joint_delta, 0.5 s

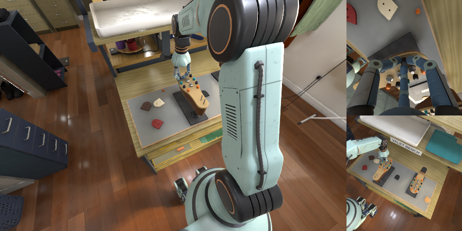R joints 9 25 84 1 63 52, 528 -84 190, 0 -1 -100, 48 -88 1, 11, tips 0 -15 146, 12 7 146, -10 5 146. Torso joints 266. Base. Camera 37 181 661, 49 -22 -84, -41 -91 0

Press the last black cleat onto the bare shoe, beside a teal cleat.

R500502504500494500489t500507497i492494495m507495496 B500500500
